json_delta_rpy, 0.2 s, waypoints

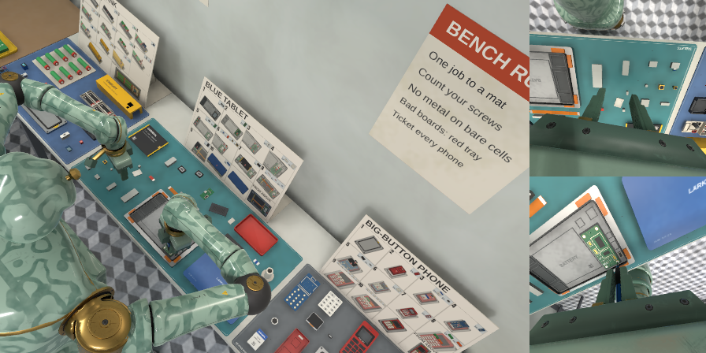R 359 -89 71, -13 5 -99, -28 -96 -1, 11. L 406 210 85, 0 0 -100, 18 98 0, 43. Base. Camera 58 -499 1282, 48 27 -84, 68 -72 15

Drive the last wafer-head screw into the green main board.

{"right": {"position": {"x": -2.0, "y": -1.6, "z": -2.4}, "rotation": {"roll": -1.1, "pitch": -1.4, "yaw": -29.3}, "grip": 0.00}, "left": {"position": {"x": 0.6, "y": 0.0, "z": -0.1}}, "base": {"forward": 0.0, "left": -0.1, "turn_left": 0.0}}
